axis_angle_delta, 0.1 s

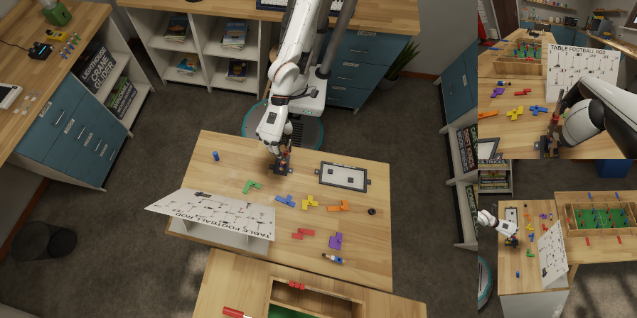R 559 16 174, 20 39 -90, 91 -41 2, 6, tips 22 46 177, 22 83 178, 9 64 89, -15 61 80, -31 60 72. Base. Camera 947 -27 958, -38 -15 -91, -23 97 -6

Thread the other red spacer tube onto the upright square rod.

position: 0.0 0.0 0.0; rotation: -0.67 0.34 -0.66 0.1; gripper: 0.8; thumb: 0.1 -0.2 0.0; index: 0.0 0.2 0.0; middle: 0.0 0.0 0.0; ring: 0.0 0.0 0.0; little: 0.1 0.0 0.0
